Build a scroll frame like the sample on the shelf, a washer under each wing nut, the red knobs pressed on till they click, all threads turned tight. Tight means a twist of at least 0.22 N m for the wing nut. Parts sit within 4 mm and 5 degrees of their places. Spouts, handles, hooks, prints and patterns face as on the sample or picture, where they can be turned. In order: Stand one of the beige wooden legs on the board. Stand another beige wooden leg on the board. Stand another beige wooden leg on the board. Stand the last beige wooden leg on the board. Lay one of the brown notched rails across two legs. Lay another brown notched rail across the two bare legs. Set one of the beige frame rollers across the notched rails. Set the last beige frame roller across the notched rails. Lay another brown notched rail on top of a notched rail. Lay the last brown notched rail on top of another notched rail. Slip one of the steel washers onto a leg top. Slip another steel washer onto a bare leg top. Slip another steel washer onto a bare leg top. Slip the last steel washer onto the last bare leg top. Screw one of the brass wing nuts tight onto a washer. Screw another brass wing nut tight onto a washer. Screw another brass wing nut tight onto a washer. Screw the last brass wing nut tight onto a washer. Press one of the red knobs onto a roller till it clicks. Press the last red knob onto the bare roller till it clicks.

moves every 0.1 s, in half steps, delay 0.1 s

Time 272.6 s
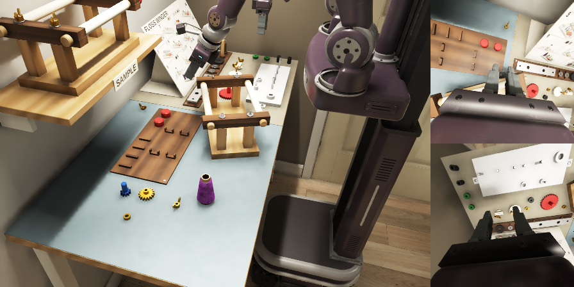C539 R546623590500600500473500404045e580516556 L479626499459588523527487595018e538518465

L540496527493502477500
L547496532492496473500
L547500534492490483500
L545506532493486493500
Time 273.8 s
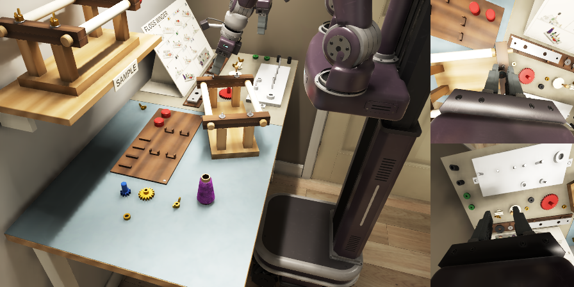C539 R546623590500600500473500404045e580516556 L500631515467594506515499599018e547521479

hold
hold
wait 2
L501498496
L503500493
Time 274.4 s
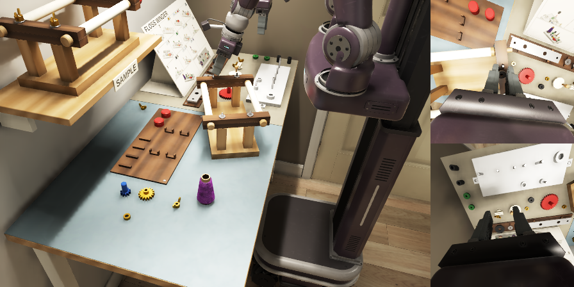C539 R546623590500600500473500404045e580516556 L500631515467594506516499599018e547521479

hold
L502498498
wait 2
L500498498
L496500499
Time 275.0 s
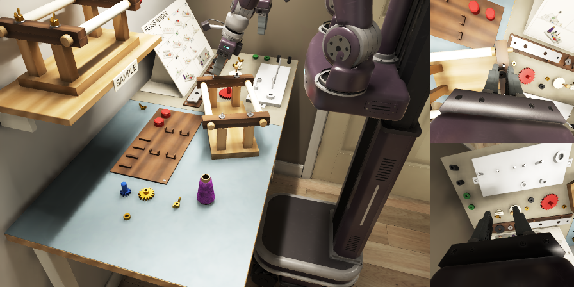C539 R546623590500600500473500404045e580516556 L500631515467594506516499599018e547521479

L492502499
L492502501
L490500501
L490502501
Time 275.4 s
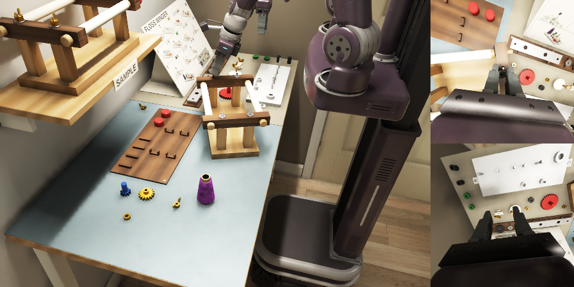C539 R546623590500600500473500404045e580516556 L498632515467594506516499599018e546522480

L492502501500498500500
L492502501
L494502501
L498504498
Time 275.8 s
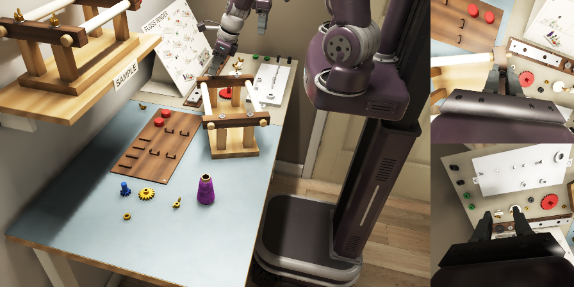C539 R546623590500600500473500404045e580516556 L496633516467594505515499599018e544523480

L502504498500500502500
L502504498
L502504498
L502506498
